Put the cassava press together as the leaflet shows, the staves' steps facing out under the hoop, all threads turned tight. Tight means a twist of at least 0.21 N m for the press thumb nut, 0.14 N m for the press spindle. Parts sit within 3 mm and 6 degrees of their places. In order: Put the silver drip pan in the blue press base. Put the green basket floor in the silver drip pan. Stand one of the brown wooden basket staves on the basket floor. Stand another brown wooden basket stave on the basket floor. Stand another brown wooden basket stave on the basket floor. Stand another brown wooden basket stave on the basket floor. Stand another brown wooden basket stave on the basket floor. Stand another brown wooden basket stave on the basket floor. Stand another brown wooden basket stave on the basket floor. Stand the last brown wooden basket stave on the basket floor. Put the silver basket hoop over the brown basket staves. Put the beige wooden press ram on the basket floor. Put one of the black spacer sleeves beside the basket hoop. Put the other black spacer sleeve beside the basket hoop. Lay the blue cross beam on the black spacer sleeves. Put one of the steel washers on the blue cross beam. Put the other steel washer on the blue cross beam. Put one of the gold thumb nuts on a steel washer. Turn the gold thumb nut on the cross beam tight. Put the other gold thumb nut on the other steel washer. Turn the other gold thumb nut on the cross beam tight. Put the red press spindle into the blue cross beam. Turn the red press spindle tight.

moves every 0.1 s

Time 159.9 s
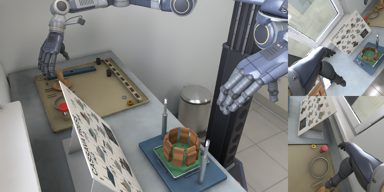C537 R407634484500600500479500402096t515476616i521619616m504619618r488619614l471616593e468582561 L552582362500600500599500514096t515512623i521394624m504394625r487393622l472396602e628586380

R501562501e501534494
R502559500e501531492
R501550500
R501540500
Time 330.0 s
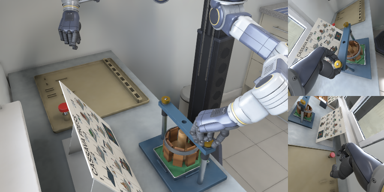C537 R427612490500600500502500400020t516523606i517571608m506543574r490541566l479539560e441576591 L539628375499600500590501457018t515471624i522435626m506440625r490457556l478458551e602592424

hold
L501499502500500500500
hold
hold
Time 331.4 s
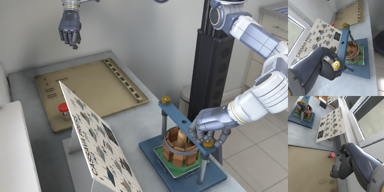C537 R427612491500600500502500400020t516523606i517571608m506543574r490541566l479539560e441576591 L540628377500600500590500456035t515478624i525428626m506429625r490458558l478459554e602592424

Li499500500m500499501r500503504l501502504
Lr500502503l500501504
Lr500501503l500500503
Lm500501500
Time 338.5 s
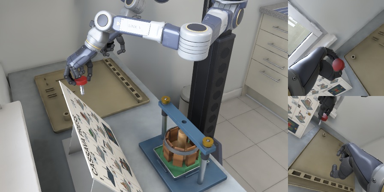C537 R461629505500600500408500461020t516523606i517571608m506543574r490541566l479539560e443561580 L439624452499600499592501540039t515481624i524425626m506427625r490458557l478458551e535577428

L544456492500493499500e531475486
L546458490500493499500
L549465486500492499500
L553473482501491499500
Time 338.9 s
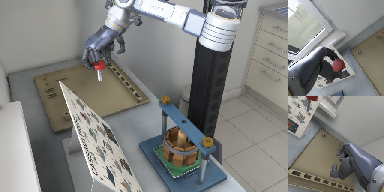C537 R461629505500600500408500461020t516523606i517571608m506543574r490541566l479539560e443561580 L458607447499600499587501550039t515481624i524425626m506427625r490458556l478458551e550567422

L555484478501490499500e544503489
L556492475500489499500e547512490
L555497472500489499500e552511493
L554500469500489500500e555510498
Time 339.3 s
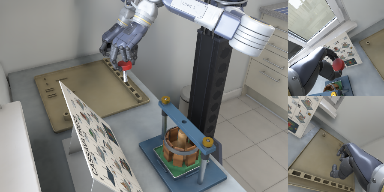C537 R461629505500600500408500461020t516523606i517571608m506543574r490541566l479539560e443561580 L480602438499600499579501561039t515481624i524425626m506427625r490458556l478458551e572570418

L553502467500490500500e555512503
L551504465501490499500e555513507
L548506463501490499500e549512512
L546507462500490499500e547515514
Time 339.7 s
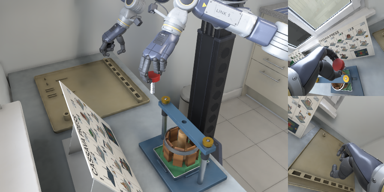C537 R461629505500600500408500461020t516523606i517571608m506543574r490541566l479539560e443562580 L505604420499600500567501574039t515481624i524425626m506427625r490458556l478458551e597575421

L545506461500490500500e542515516
L543507463499490500500e537511518
L536508469499492499500e529511516
L526508477500494500500e519511512
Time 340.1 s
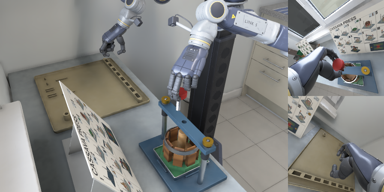C537 R461629505500600500408500461020t516523606i517571608m506543574r490541566l479539560e443562580 L524608404500600499556501583039t515481624i524425626m506427625r490458556l478458551e614582429

L514512488
L506514497
L501508501
L500502502499499499500
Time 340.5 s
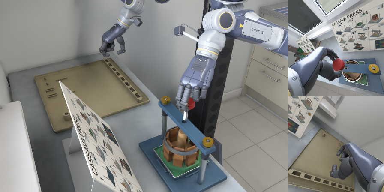C537 R461629505500600500408500461020t516523606i517571608m506543574r490541566l479539560e443562580 L527613400499600500554500584039t515481624i524425626m506427625r490458556l478458551e617586432

hold
L500499502500500500500
hold
hold
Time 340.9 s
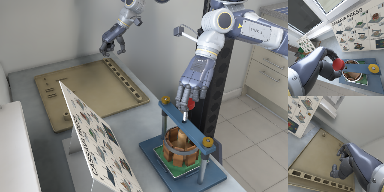C537 R461629505500600500408500461020t516523606i517571608m506543574r490541566l479539560e443561580 L527613401500600500553500585039t515481624i524425626m506427625r490458556l478458551e617586432

hold
hold
hold
L500498503
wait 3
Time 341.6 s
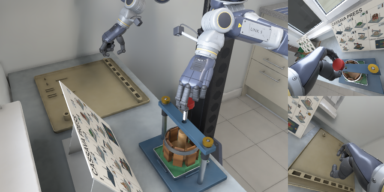C537 R461629505500600500408500461020t516523606i517571608m506543574r490541566l479539560e443561580 L527613401500600500553500585039t515481624i524425626m506427625r490458556l478458551e617586432

L500501500501500500500
L500502499502500501500
L500504500502500501500
L500505501
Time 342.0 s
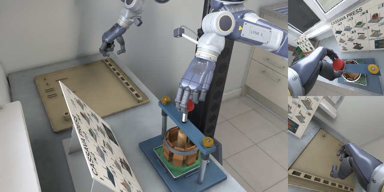C537 R461629505500600500408500461020t516523606i517571608m506543574r490541566l479539560e443561580 L527615400499600502553499585039t515481624i524425626m506427625r490458556l478458551e616587432

L501506501t503478495r500499500
L501507502
L500509502
L500510501
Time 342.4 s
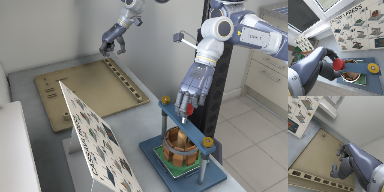C537 R461629505500600500408500461020t516523606i517571608m506543574r490541566l479539560e443561580 L527619400499600502553499585039t516481624i524425626m506428625r490457556l478458551e617589432

L501509501e500502501
L501508502500502500500
L500504501500514500500
L500501501500527500500
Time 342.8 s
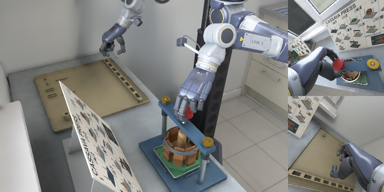C537 R461629505500600500408500461020t516523606i517571608m506543574r490541566l479539560e443562580 L527622400500600503560498580039t516481624i524426626m506428625r490457556l478458551e618592434

L499500501500538500500
L499500501500544500500e499510502
L499500502500546500500
L499500502500547500500t500478495
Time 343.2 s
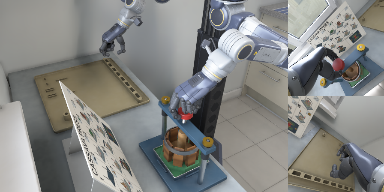C537 R461629505500600500408500461020t516523606i517571608m506543574r490541566l479539560e443561580 L527622400501600502596498529039t516481624i524425626m506428625r490457556l478458551e618596435

L499499502500547500500e478502485
L499499502500547500500
L499499502499547500500
L499499503499546500500e466489481
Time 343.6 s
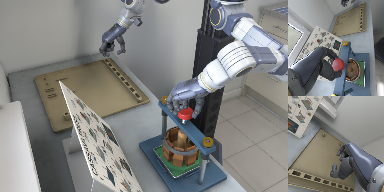C537 R461629505500600500408500461020t516523606i517571608m506543574r490541566l479539560e443562580 L526622400502600501587498452039t515481624i524426626m506428625r490457556l478458551e606596427

L500499503500541500500
L500499502500533500500
L500499502500519500500
hold
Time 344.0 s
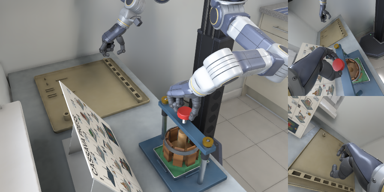C537 R461629505500600500408500461020t516523606i517571608m506543574r490541566l479539560e443561580 L526622400502600500561499421039t515481624i524426626m506428625r490457556l478458551e595592422

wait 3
Lt501483496i499509498m500507498
Lt500494499i500503499m500502499
Lt500501500i500499500m500499500
Lt500502500i500498500m500498500
Lt500503500i500497500m500497500
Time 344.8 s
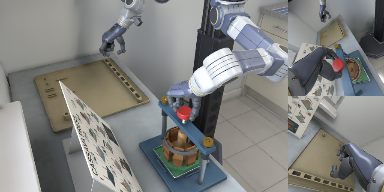C537 R461629505500600500408500461020t516523606i517571608m506543574r490541566l479539560e443561580 L526622400502600500562499421044t515483624i524424626m506426625r490457556l478458551e595592422

Lt500504500i500496500m500496500
Lt500505500i500495500m500493500r500502503l500502504
Lt500503500m500495500r500503504l500501503
Lr500502506l501502505
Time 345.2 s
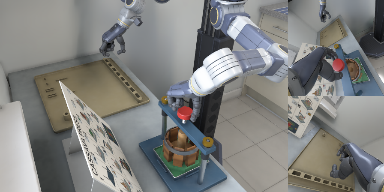C537 R461629505500600500408500461020t516523606i517571608m506543574r490541566l479539560e443561580 L526622400502600500562499421054t515488624i524419625m506419625r490460559l478460554e595592422

Ll501501503
L500499502l500500502
L499500505499500502500r500500502l500500502
L495500507499499503500r500500502
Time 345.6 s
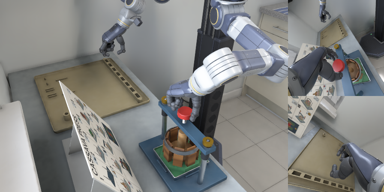C537 R461629505500600500408500461020t516523606i517571608m506543574r490541566l479539560e443561580 L525622401501600500562499421054t515488624i524418625m506419625r490460563l478460557e596593422

L483500504500494502500r500500502e494500498
L472500502500488500500r500500502l500500502e488498496
L470500510500485500500t500495500e493501498
L476500520500484501500t501493500
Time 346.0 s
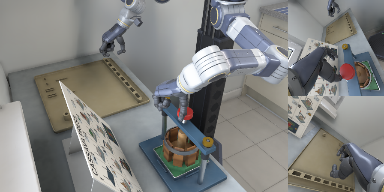C537 R461630505500600500408500461020t516523606i517571608m506543574r490541566l479539560e443561580 L514623403500600500575500434058t511492624i524418625m506419625r490460566l478461559e593593421

L493499526500484500500t504492500l501500501
L509499526500484500500t506494501
L522500516500484501500t507499501
L529501502500484501500t505503501
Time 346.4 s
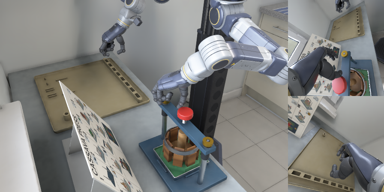C537 R461629506500600500408500461020t516523606i517571608m506543574r490541566l479539560e443561580 L518623411500600499588500453047t517481624i524418625m506419625r490460566l479461560e603598426

L525501486501484500500t502506500e523502512
L516501473501484500500t500506500e513497506
L503501468500484500500t498506500e501495499
L490501469499484500500t493504500
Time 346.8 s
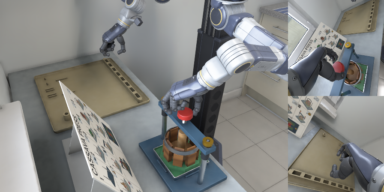C537 R461629505500600500408500461020t516523606i517571608m506543574r490541566l479539560e443562580 L523623400500600500597500476059t521493625i524418625m506419625r490460566l479461560e610597429

L477501478499484500500t492499500
L470500491500485500500t493495500
L472499507500485500500t497492500
L480499520499484500500t501492500e502496500
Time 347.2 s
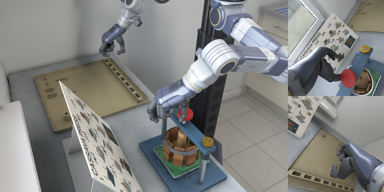C537 R461630505500600500408500461020t516523606i517571608m506543574r490541566l479539560e443562580 L513624396500600501600500496057t509491624i524418625m506419625r490460566l479461560e604596426

L496499527499484500500t505494500
L512499526500484500500t507498500
L525500516500484501500t507504500
L531501501500484501500t504508501
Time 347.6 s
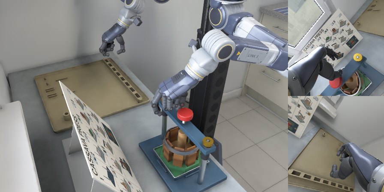C537 R461629506500600500408500461020t516523606i517571608m506543574r490541566l479539560e443561580 L515623405500600500598500520046t517479624i524418625m506419625r490460566l479461560e612596431

L529502485500484500500t500509501e519499513
L521502474500484499500t497508501e511494506
L508501467500485499500t493505500
L494501468500485500500t493499500
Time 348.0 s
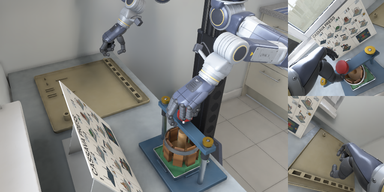C537 R461629505500600500408500461020t516523606i517571608m506543574r490541566l479539560e443562580 L524624394500600500589500545062t517495624i524418625m506419625r490460566l479461560e617595434

L481500478499485500500t494494500
L473500491499484500500t498492500
L475499508500484500500t502492500
L483499522500484500500t505494500e489491492
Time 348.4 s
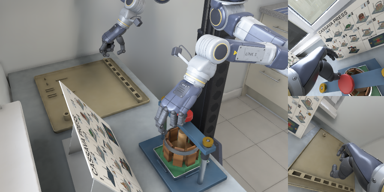C537 R461630505500600500408500461020t516523606i517571608m506543574r490541566l479539560e443562580 L515625390500600500578500563052t508485624i524418625m506419625r490460566l479461560e609592428

L498499529499484500500t508500500e501494499
L514500528499484500500t507506501e511498505
L528501517500484500500t504509501e518500510
L534501503500484500500t500509501e520499512
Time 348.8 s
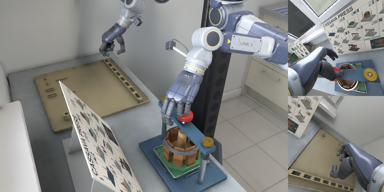C537 R461629506500600500408500461020t516523606i517571608m506543574r490541566l479539560e443561580 L520624400499600500559501581052t521485624i524418625m506419625r490460566l479461560e613590430

L531501488500484500500t496508500
L524501476500484499500t494503500
L510501470500485499500t493498500
L496500471500485500500t495494500
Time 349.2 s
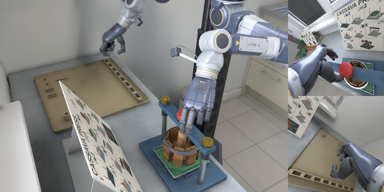C537 R461629505500600500408500461020t516523606i517571608m506543574r490541566l479539560e443561580 L529625390500600500538500593062t512496624i524418625m506419625r490460566l479461560e616590432

L483500481500484500500t499491500
L475500493499484500500t503491500e465491480
L476499511499484500500t508494500e467491483
L484500525500484500500t510500501e473495488
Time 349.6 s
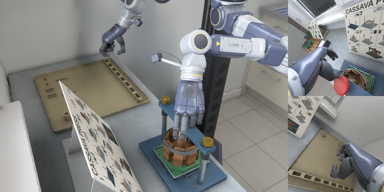C537 R461630505500600500408500461020t516523606i517571608m506543574r490541566l479539560e443562580 L520625388499600500515500599043t511477623i524418625m506419625r490460566l479461560e604587424

L498501532500485500500t510507501
L515501531500484499500t505512502
L528500521500484500500t500511501
L533500509500485500500t496507500e515502506
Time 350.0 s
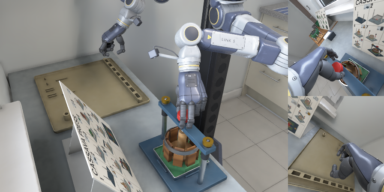C537 R461629506500600500408500461020t516523606i517571608m506543574r490541566l479539560e443561580 L526625398499600500491500600057t522491625i524418625m506419625r490460566l479461560e602588424

L528500502500491499500t494502500e514499506
L517500499t495500500e512500505
L507499500t497492500i499504500m500504499r500500499l500500499e504498502
L500498502t499483498i499508499m500508498r500500497l500500497
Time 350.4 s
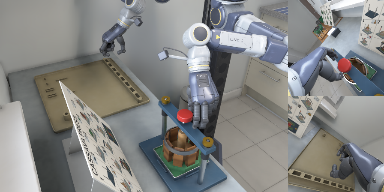C537 R461629505500600500408500461020t516523606i517571608m506543574r490541566l479539560e443561579 L533626398500600500486500599052t515488625i523420625m506421625r490460565l479461559e607588426

L487497507t499497500i500502500m500501500r500500501l500501500
L477498511t500501500r500500501l500500501e476492488
L482499508t503504501e482491491
Le493496497
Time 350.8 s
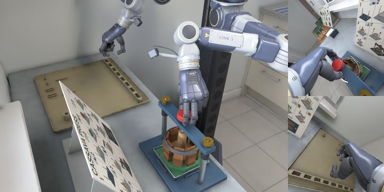C537 R461629505500600500408500461020t516523606i517571608m506543574r490541566l479539560e443562580 L527625401500600500486500599049t515486624i524421625m506421625r490460566l479461559e601585423

L500498502
Lt500495500i500504500m500504500
Lt500494500i500505500m500505500
Lt500494500i500505500m500505500
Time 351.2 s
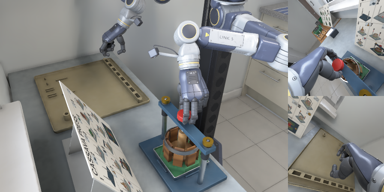C537 R461629505500600500408500461020t516523606i517571608m506543574r490541566l479539560e443562580 L527625401500600500486500599043t515482625i524424626m506424625r490460566l479461560e601585423

Lt500495500i500501500m500505500
Lt500494499i500503499m500502499
Lt501484497i499508499m500506498r500500498l500500498
Lt502475493i499513497m500511496r500500497l501500497
Lt502474493m500512496r500500497
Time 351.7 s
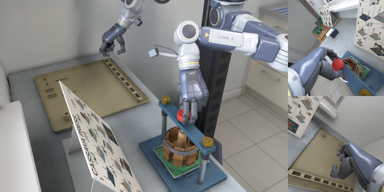C537 R461629505500600500408500461020t516523606i517571608m506543574r490541566l479539560e443562580 L526625401500600500486500599039t515480624i524425625m506425625r490460564l479461557e600585423

Lt502474493i498515497m500513496r500500497l501499497
Lr500500497
Lr500500497l500500498
Lr500500497l500500498
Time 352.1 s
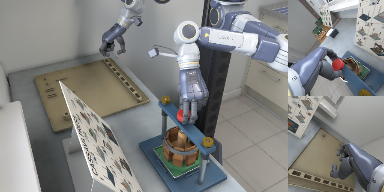C537 R461629505500600500408500461020t516523606i517571608m506543574r490541566l479539560e443562580 L526625401500600500486500599039t515480624i524426625m506426625r490460560l479460554e600585423

hold
Lt503474493i499514497r500499497l500499498
hold
hold
L500499501500510500500r500499499l500499499
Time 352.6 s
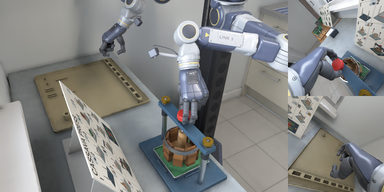C537 R461629505500600500408500461020t516523606i517571608m506543574r490541566l479539560e443562580 L526625401500600500486500599039t515480624i524426625m506426625r490459557l478459552e601585423

L500499501500520500500
L500499501500527501500e527502513
L500499501500531501500t500473493m500512497r499499499
L499499501499530500500
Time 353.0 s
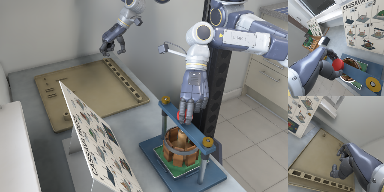C537 R461629505500600500408500461020t516523606i517571608m506543574r490541566l479539560e443562580 L527625401500600500523500597039t519481625i524426625m506427625r490458556l478458551e611586428

L499499502499525500500
L499499502500514501500t496473492m500510497r500499500
L499499502500505501500t493473492m501510497
hold
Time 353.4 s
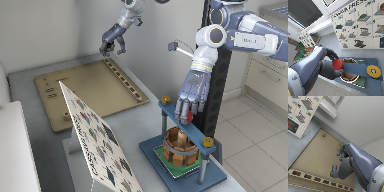C537 R461629505500600500408500461020t516523606i517571608m506543574r490541566l479539560e443562580 L526625401500600500544500590038t521480625i524426625m505427625r490457556l478458551e616588432

Lt492473492
hold
Lt491474492
hold
hold
Lt490473492
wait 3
Lt495481495i499509498m501509497
Lt497493499i500503500m501503500
Lt500501500i500499500m500499500
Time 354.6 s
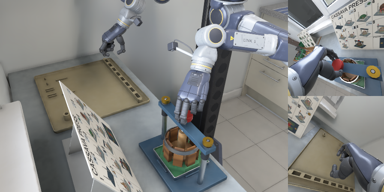C537 R461629505500600500408500461020t516523606i517571608m506543574r490541566l479539560e443562580 L526625401499600500544501590039t519481625i524426625m505426625r490457556l478458551e616589432

Lt499502500i500498500m500498500
Lt499503500i500497500m500497500
Lt499503500i500496500m500496500
Lt498506500i500494500m500494500r500501502l501502502
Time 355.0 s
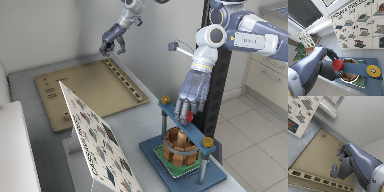C537 R461629505500600500408500461020t516523606i517571608m506543574r490541566l479539560e443562580 L526625401499600500545500589046t519484625i524423625m505423625r490457556l478458551e616589432

Lt497504500i500496500m501496500r500502506l500501502
Lr500501504l500502505
Lt498500500l500500504
Lr500500502l500500502
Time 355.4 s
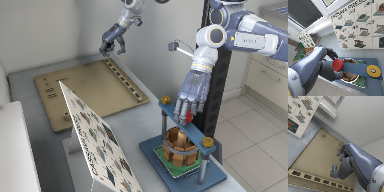C537 R461629505500600500408500461020t516523606i517571608m506543574r490541566l479539560e443562580 L526625401499600500545500589054t516488625i524419625m506419625r490459561l478460556e617589432

Ll501500502
L500498502t499500500r500500502l500500502
L500497502r500500502
L500495501t499504500i500496500m500495500r500500502l500500501
